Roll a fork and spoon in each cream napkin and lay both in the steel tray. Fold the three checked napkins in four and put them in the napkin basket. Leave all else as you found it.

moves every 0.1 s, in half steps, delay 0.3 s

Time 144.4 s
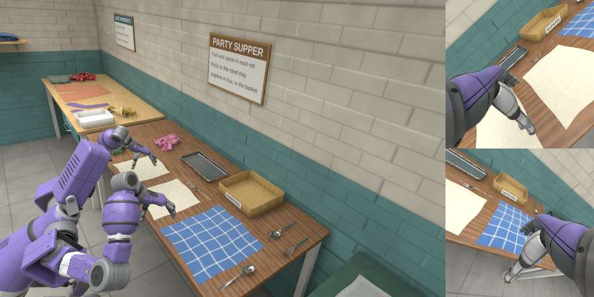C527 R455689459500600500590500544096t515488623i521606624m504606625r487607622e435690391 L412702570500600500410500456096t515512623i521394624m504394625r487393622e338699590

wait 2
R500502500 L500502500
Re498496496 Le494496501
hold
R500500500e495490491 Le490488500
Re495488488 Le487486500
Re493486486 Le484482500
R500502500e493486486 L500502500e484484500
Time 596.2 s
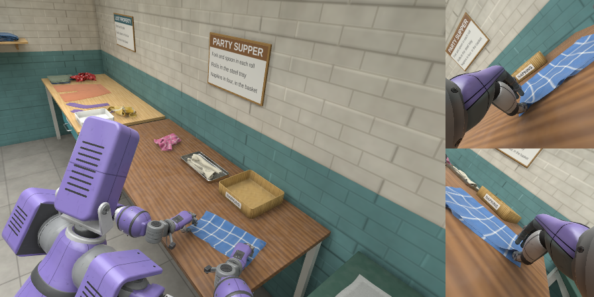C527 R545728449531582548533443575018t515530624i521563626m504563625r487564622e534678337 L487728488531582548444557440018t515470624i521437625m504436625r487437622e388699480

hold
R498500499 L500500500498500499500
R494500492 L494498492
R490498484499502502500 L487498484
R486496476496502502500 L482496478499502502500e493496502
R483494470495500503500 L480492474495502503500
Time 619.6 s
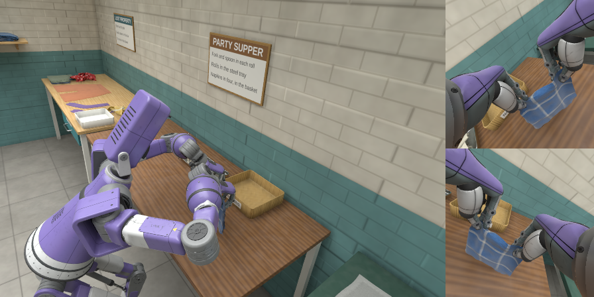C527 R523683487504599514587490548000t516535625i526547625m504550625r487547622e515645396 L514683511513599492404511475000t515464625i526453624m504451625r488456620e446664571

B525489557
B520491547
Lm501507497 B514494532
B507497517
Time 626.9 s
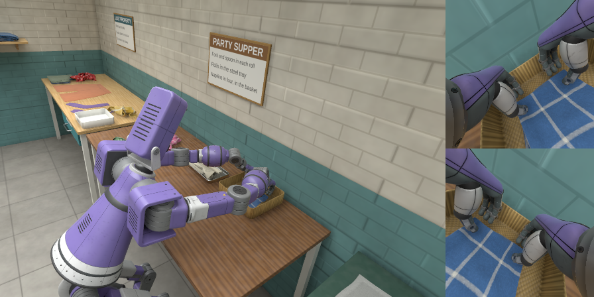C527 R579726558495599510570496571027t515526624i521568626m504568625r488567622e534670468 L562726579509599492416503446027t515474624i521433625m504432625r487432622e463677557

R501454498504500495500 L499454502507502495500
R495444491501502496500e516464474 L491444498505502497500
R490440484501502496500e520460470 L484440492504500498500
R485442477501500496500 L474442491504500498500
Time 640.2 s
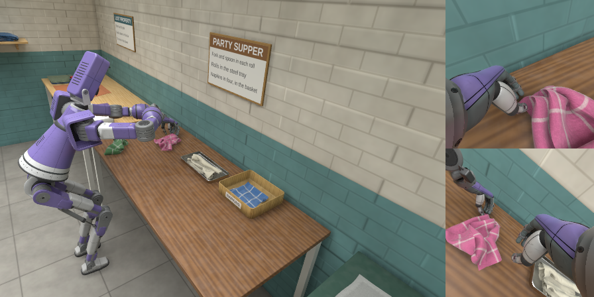C527 R426697673506599509569490572027t515526624i521568626m504568625r488567622e415653576 L426729733521593469414503450015t516468624i521437625m504439625r487437621e323683713

L495500496t500496500i500505500m500505500r500504500
Lt500496500i500505500m500505500r500504500
Lt500496500i500505500m500505500r500504500
Lt500495500i500505500m500506500r500505500
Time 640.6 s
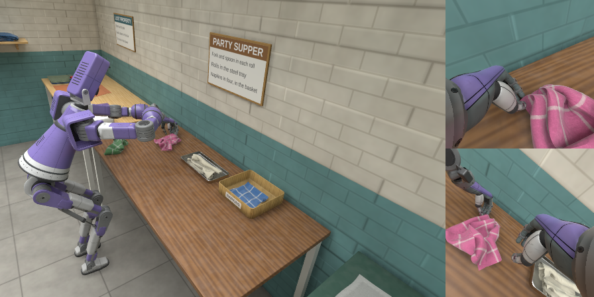C527 R426697673506599509569490572027t515526624i521568626m504568625r488567622e415653576 L425729732521593469414503450005t515464624i521442625m504446625r487442621e321684714

Li500506499r500505500
Li500507499r500505500
Lt501491497i500505498m501504497r500505500
Lt502482494i499510496m501507496
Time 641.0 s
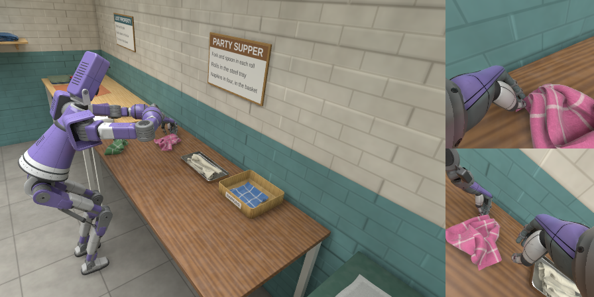C527 R426697673506599509569490572027t515526624i521568626m504568625r488567622e415653576 L425729732521593469414503450000t515463626i521446626m503450627r487448621e321684714

Lt503473490i499513495m501509495
Lt503472489i499512495m501510495
L500498500t503471489i498512495
L497492500
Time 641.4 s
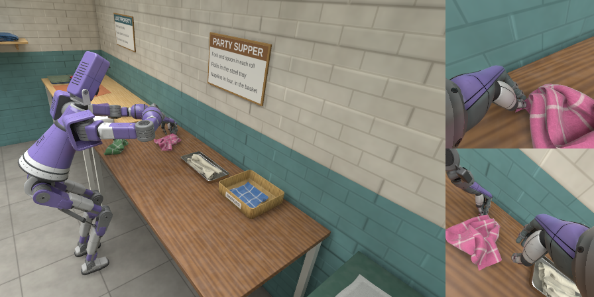C527 R426697673506599509569490572027t515526624i521568626m504568625r488567622e415653576 L425729732521593469414503450000t515464626i521451625m503450627r487453621e321684714

L496484499503500500500
L493476499e487486515
L493472499504498501500
L493466496504500501500
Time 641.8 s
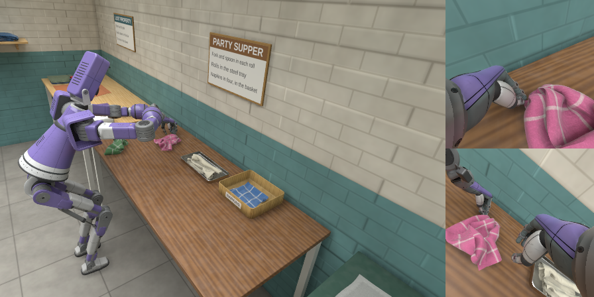C527 R426697673506599509569490572027t515526624i521568626m504568625r488567622e415653576 L424728732521593469414503450000t514454624i523449626m504454625r487453621e320684715

L493464496506500499500
L491464498506500499500
L491468498504500501500
L493470496
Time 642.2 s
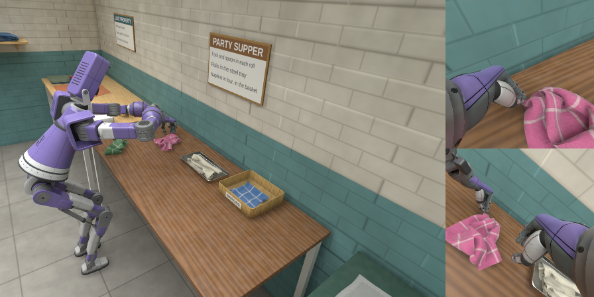C527 R426697673506599509569490572027t515526624i521568626m504568625r488567622e415653576 L423722731522594473414505450000t514453623i522449626m504454625r487453621e317681718

L494476498503500500500
L496482499
L496490499
hold
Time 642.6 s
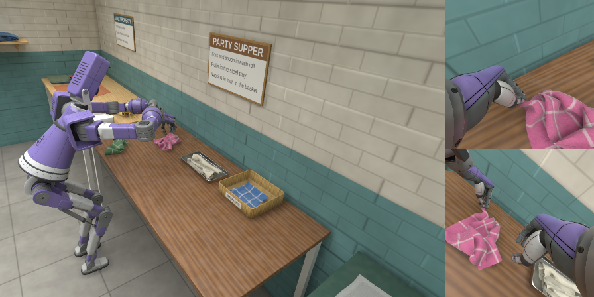C527 R426697673506599509569490572027t515526624i521568626m504568625r488567622e415653576 L421715731522595475414507450000t514453623i523449626m504454625r487453621e315678720

L500498500
hold
hold
R501498498502498501500t500498500i500501500m500502500r500502500 L498488496503500500500
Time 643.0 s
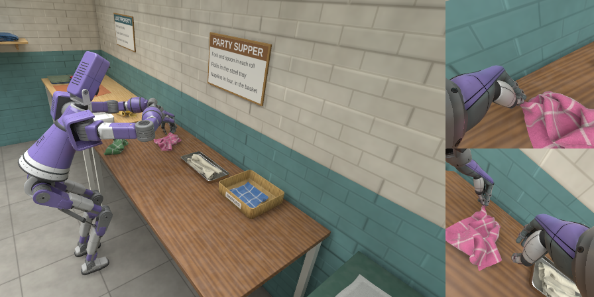C527 R426697673506599509569490572027t515526624i521568626m504568625r488567622e415653576 L420713731522595476414507450000t514453623i523449626m504454625r487453621e315678720

R502496494505496504500t500493500i500506500m500507500r500507500 L495474491504500498500
R504494488506494505500 L490458484507500498500
R506492487508492506500 L487448481508502496500
R506492487509490508500 L486438479509502495500
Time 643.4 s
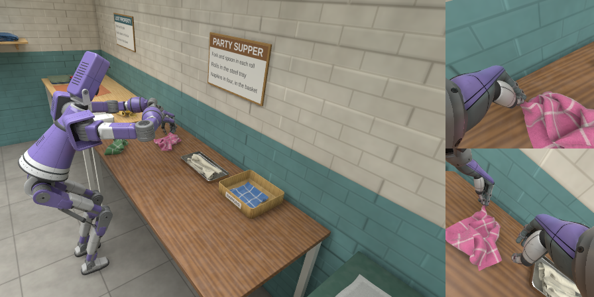C527 R426696673505599509568490572029t515525624i521569626m504569625r488569622e415653574 L420711731522595477414508450000t514453623i523449626m504454625r487453621e314677721

R509492486511488509500 L485436477509502495500e483472515
R507492485511488509500 L485434475509502495500e486466514
R507490485511488509500 L483430476509502495500e486472511
R506490487511488509500 L482432478509502495500e490472510
